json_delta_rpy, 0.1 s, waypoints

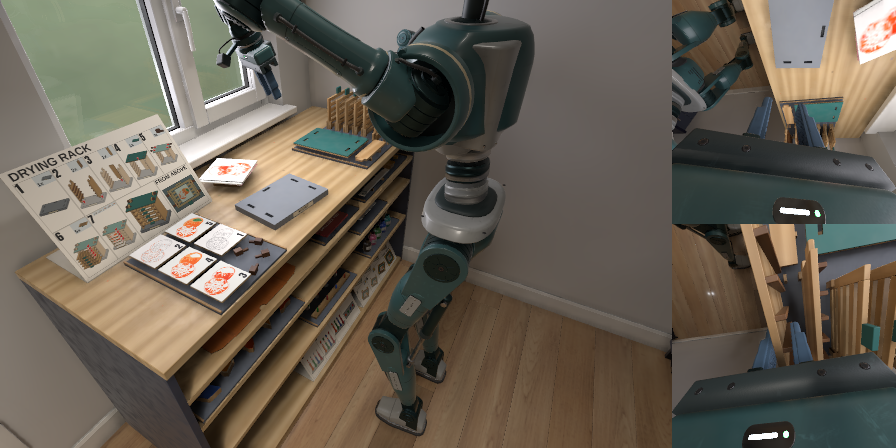R 380 -554 171, -2 26 -97, 100 6 0, 20. L 479 91 358, -13 -31 -94, 92 -40 0, 34. Base. Camera -155 846 654, 41 -69 -60, -87 -50 -2

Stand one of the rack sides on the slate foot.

{"right": {"position": {"x": -28.3, "y": 91.1, "z": 24.2}, "rotation": {"roll": 3.7, "pitch": -2.4, "yaw": 21.8}, "grip": 0.00}, "left": {"position": {"x": -0.6, "y": 0.0, "z": 0.3}, "rotation": {"roll": 0.0, "pitch": 0.1, "yaw": 0.1}}, "base": {"forward": 0.1, "left": -0.3, "turn_left": 0.0}}
